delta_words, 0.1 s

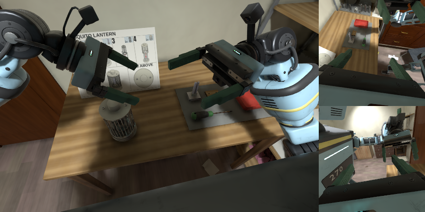R 57 190 210, -90 7 -43, -43 2 90, 110. L -67 246 270, 77 62 12, 12 5 -99, 110. Base. Head -12 52. Camera 1338, 0 79 61, 100 0 0

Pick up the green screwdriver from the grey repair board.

R right 0 L right 7 down 6 away 4 tipnear 2 ccw 2 tipleft 3 B500500500
